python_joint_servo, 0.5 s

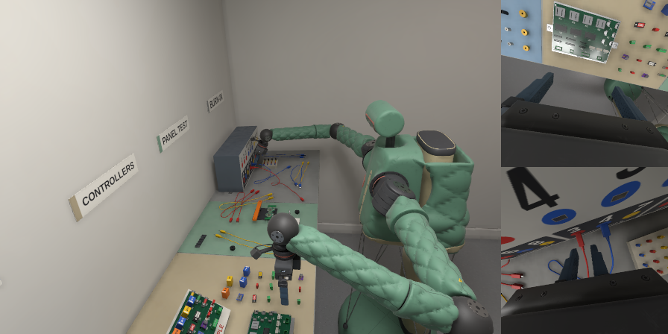R joints 75 74 -71 99 74 -73 31, 813 -596 115, 42 -5 -91, -10 -100 1, 24. L joints 116 102 -92 116 -85 113 -165, 456 699 256, 0 0 -100, 0 -100 0, 110. Torso joints 571. Base. Camera 341 1438 987, 23 -89 -40, -97 -20 -10
right.servo_j([1.310, 1.295, -1.241, 1.723, 1.289, -1.274, 0.533])
right.gripper.move(0.024)
left.servo_j([2.031, 1.788, -1.609, 2.024, -1.476, 1.980, -2.884])
left.gripper.move(0.110)
torso.move(0.571)
base.move(0.000, 0.000, 0.000)

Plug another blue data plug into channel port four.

right.servo_j([1.324, 1.342, -1.242, 1.800, 1.180, -1.404, 0.938])
left.servo_j([2.029, 1.789, -1.612, 2.024, -1.478, 1.975, -2.884])
torso.move(0.573)
